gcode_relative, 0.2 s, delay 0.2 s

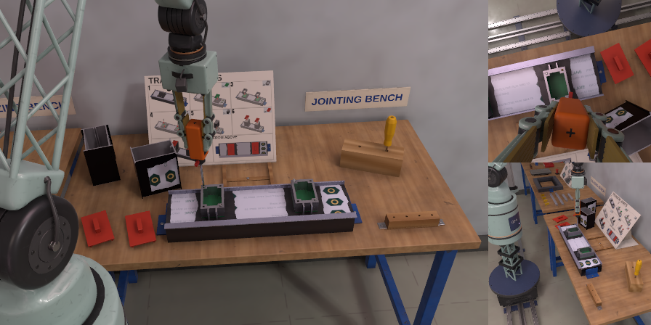R 582 177 265, 1 0 -100, -38 92 0, 41. Base. Camera -130 -600 993, 60 52 -61, 64 -77 -3

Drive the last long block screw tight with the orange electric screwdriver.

G91 G1 X1.0 Y-1.0 Z20.1 A0.0 B0.0 C0.0 S31.7
